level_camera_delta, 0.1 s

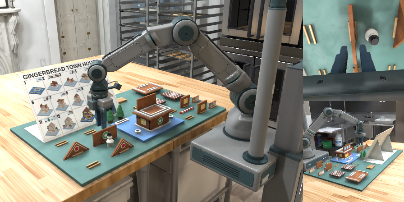R -201 545 1108, 0 100 0, 72 0 -69, 22. Base. Camera 1547, 0 37 93, 100 0 0

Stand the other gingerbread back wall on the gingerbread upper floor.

R501513500500500500500 B500500500
